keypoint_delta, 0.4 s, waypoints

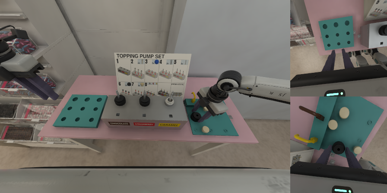R 296 496 253, 0 100 0, 23 0 -97, 56. L -384 306 240, 0 100 0, 100 0 -3, 28. Base. Head 0 52. Camera 513, 0 79 61, 100 0 0

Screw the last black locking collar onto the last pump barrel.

R500500500505500478495500522 E500500
